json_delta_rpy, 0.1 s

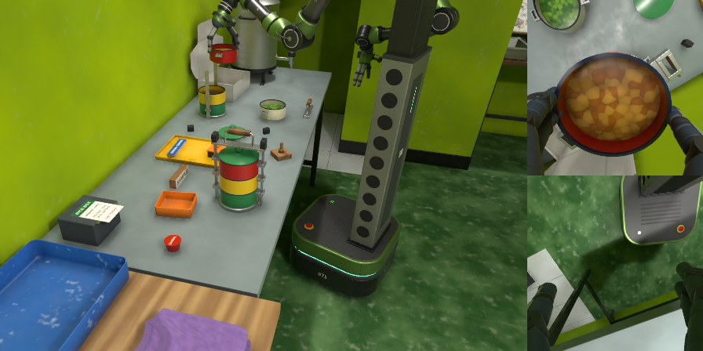R 147 -293 912, 0 0 -100, 0 100 0, 126, tips 0 -75 146, 12 74 147, -12 74 147. L 596 250 1099, 0 0 -100, 34 94 0, 112, tips 0 64 147, 12 -65 148, -12 -65 148. Base. Camera -547 1665 1566, 46 -72 -52, -83 -56 3

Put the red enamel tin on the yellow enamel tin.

{"left": {"position": {"x": 7.7, "y": 8.6, "z": -4.1}, "grip": 0.77}}
